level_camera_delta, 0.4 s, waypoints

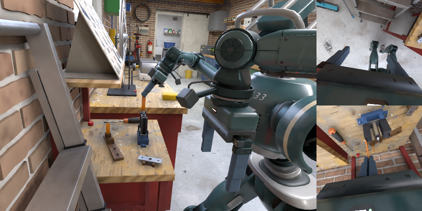R -45 235 856, -57 82 -8, 14 0 -99, 3. L 128 217 329, 0 100 0, -13 0 99, 110. Base. Camera 444, 2 32 95, 100 -6 0

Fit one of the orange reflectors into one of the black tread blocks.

R500510500500499500497 L500501500 B500500500
